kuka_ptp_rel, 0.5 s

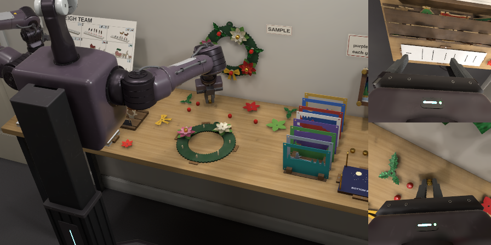R joints 83 27 -112 59 -51 6 98, 643 -196 18, 21 12 -97, 48 -88 0, 14. L joints -4 115 -4 117 -71 18 120, 373 424 209, 0 0 -100, 0 -100 0, 110. Torso joints 767. Base. Camera -967 -913 1242, 70 38 -60, 39 -91 -11

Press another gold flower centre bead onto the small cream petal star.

R: PTP_REL {A1 6.12, A2 9.39, A3 -0.01, A4 14.55, A5 -3.26, A6 -2.35, A7 3.13}
R: GRIP(0.0)
L: PTP_REL {A1 0.03, A2 0.07, A3 0.09, A4 0.01, A5 -0.07, A6 0.11, A7 0.04}
